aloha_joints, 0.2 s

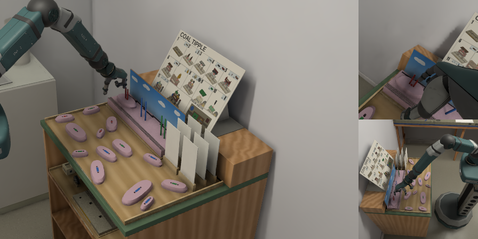R joints -29 55 87 -2 23, 641 355 144, -3 25 -97, 98 19 2, 52, tips 15 1 124, 15 94 125, 6 43 73. Torso joints 807. Camera -8 -1338 1161, 42 73 -54, 89 -46 7
[-0.509, 0.960, 1.512, -0.036, 0.406, 0.55, 0.015, 0.001, 0.124, 0.015, 0.094, 0.125, 0.006, 0.043, 0.073, 0.807]

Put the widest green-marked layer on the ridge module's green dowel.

[-0.529, 0.897, 1.761, -0.228, 0.432, 0.54, 0.015, 0.001, 0.124, 0.015, 0.093, 0.126, 0.006, 0.043, 0.075, 0.807]
